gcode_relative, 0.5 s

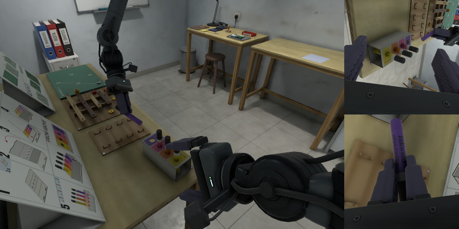R 178 -359 913, 11 69 -72, 72 44 53, 17. L 198 37 1005, 19 -79 -59, -7 -61 79, 94. Base. Camera 348 253 1332, -42 -69 -58, -85 52 -1

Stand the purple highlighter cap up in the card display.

T1 G91 G1 X-25.7 Y75.3 Z43.3 A-37.6 B-34.8 C47.7 S9.4
